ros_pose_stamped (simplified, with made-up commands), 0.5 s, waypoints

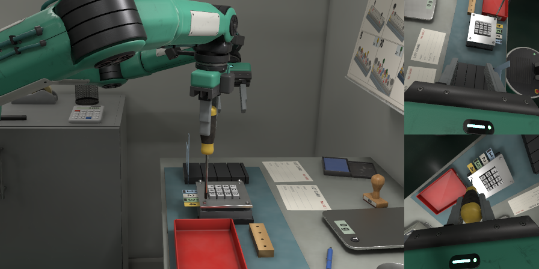R 604 -36 225, -2 0 -100, 42 91 -1, 29. L 689 223 196, -1 -70 -71, -100 1 0, 52. Base. Camera 485 -1105 559, 10 95 -31, 100 -9 3
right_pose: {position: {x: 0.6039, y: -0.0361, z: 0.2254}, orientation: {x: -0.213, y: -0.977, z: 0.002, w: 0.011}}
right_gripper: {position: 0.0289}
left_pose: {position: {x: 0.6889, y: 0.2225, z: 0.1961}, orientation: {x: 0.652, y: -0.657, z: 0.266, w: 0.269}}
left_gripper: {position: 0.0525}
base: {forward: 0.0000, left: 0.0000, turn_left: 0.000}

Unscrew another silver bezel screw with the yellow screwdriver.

right_pose: {position: {x: 0.6035, y: -0.0356, z: 0.2258}, orientation: {x: -0.718, y: -0.696, z: -0.002, w: 0.006}}
right_gripper: {position: 0.0192}
left_pose: {position: {x: 0.6885, y: 0.2228, z: 0.1956}, orientation: {x: 0.655, y: -0.657, z: 0.265, w: 0.265}}
base: {forward: 0.0000, left: -0.0001, turn_left: 0.000}
